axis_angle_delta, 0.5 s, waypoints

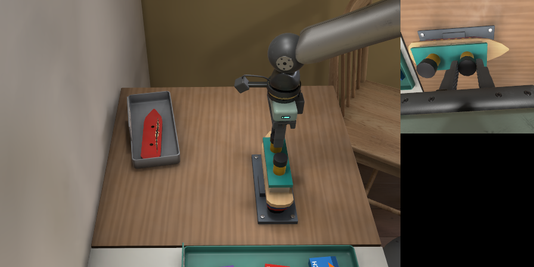R 589 18 148, 0 0 -100, 3 -100 0, 29. Base. Camera 743 828 929, 2 -72 -69, -100 -1 -2

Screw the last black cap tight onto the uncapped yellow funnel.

position: 0.0 0.0 0.1; rotation: 0.00 0.00 -1.00 0.8; gripper: 5.0
base: 0.0 0.0 0.0
